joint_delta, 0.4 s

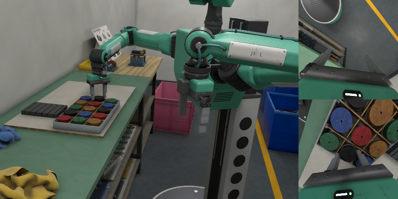R joints 91 68 -100 121 -95 82 -54, 474 -328 67, 0 0 -100, 95 31 0, 56. L joints 32 108 -16 126 112 -94 30, 357 466 268, 0 0 -100, 0 100 0, 110. Torso joints 573. Base. Camera 726 1153 594, -32 -89 -34, -95 32 5

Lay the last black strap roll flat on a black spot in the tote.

R492498497498491492501490 L500500500500500500500500 B500500500
